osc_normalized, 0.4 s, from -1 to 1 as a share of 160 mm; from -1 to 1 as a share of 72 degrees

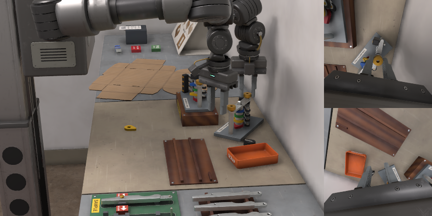R 502 -124 136, 0 0 -100, -64 77 0, 36. L 630 56 113, 1 0 -100, 99 -13 0, 26. Base. Camera 264 -1599 730, 5 93 -37, 100 -6 -2

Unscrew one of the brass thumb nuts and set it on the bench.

[0.000, 0.000, 0.000, 0.000, 0.000, 0.000, 0.35, -0.002, 0.002, 0.001, -0.005, 0.002, 0.577, 0.71, 0.000, 0.000, 0.000]
